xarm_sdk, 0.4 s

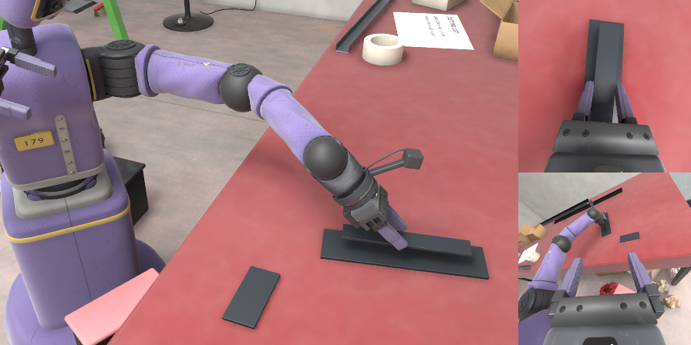R 359 4 912, 49 82 -29, 76 -56 -31, 68. L 572 478 663, 41 57 -71, 81 -58 0, 32. Camera 1072 20 1240, -75 32 -58, 40 92 0
right.set_servo_cartesian([359.3, 3.9, 912.3, -133.2, -64.6, 9.8])
right.set_gripper_position(850)
left.set_servo_cartesian([571.9, 478.5, 663.3, -179.9, -44.9, 54.4])
left.set_gripper_position(402)

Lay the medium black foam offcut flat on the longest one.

right.set_servo_cartesian([359.2, 4.0, 912.3, -133.1, -64.7, 9.7])
left.set_servo_cartesian([575.7, 479.4, 641.3, -179.9, -45.0, 56.1])
left.set_gripper_position(350)
